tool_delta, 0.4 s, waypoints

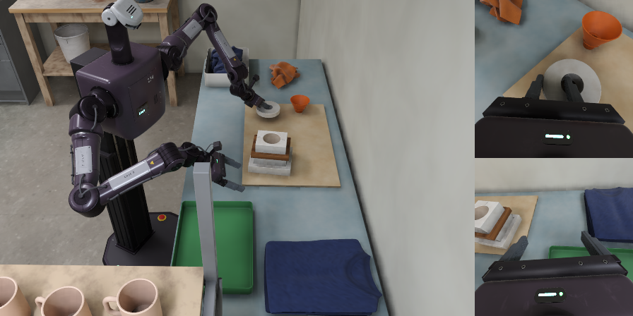R -7 1033 1111, 82 57 9, 10 1 -99, 110. L 116 1175 1787, 58 68 44, 60 0 -80, 44. Base. Camera 1232, -1 65 76, 100 1 0

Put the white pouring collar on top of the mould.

R499501499500500500500 L511561436482501516490 B500500500
